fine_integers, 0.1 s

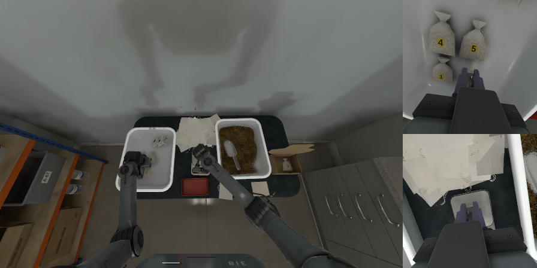R 483 1 90, 31 -2 -95, -5 -100 0, 16. L 392 354 62, 0 0 -100, 1 -100 0, 15. Base. Head 0 66. Camera 220 0 963, 41 0 -91, 0 -100 0
48288,129,8955,30909,-813,4909,1556,39202,35391,6238,31404,169,6,1472,0,0,0,-7,11513

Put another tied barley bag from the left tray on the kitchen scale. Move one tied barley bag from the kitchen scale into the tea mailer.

48294,91,9360,30910,-810,4908,878,39199,35373,6267,31404,159,14,854,0,-4,0,17,11506
